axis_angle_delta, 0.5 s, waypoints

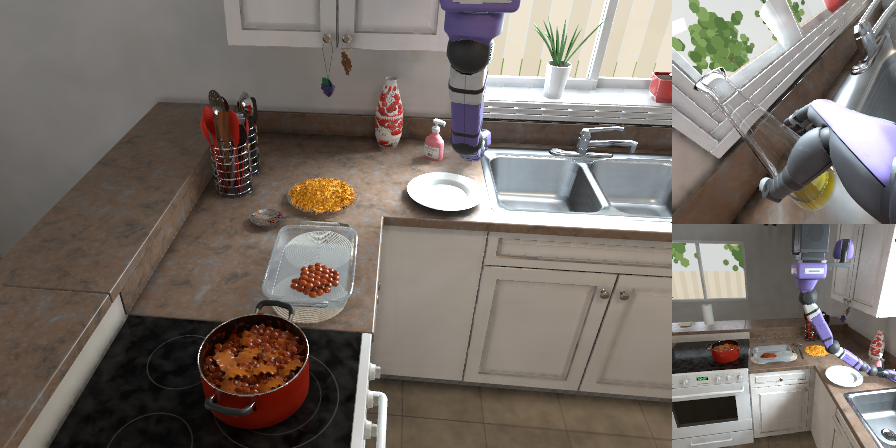R 681 -134 77, 87 41 -26, 43 -90 0, 85, tips 15 -2 122, 21 99 120, 4 96 123, -12 97 120, -28 95 102. Base. Camera -1449 184 1032, 83 9 -55, 11 -99 0

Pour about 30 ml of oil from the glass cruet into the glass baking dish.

position: 0.0 0.0 0.0; rotation: -0.13 0.89 -0.43 0.2; gripper: 7.0; thumb: 0.0 0.7 0.0; index: 0.0 -0.5 0.1; middle: 0.0 -1.0 0.0; ring: 0.0 -0.8 0.0; little: 0.1 -0.8 0.3
